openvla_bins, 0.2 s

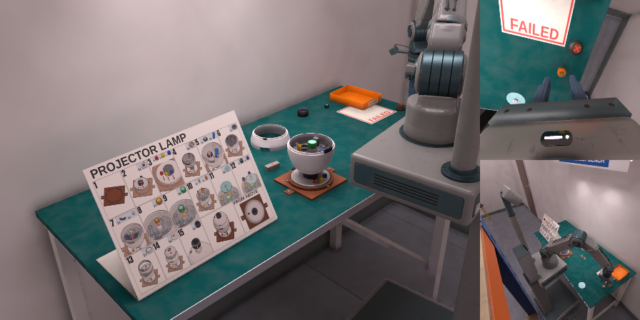R 607 -230 1826, 4 88 47, 53 -42 73, 38. Base. Camera 790, -5 -88 -48

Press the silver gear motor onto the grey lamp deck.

130 128 131 129 129 128 87 128 128 128
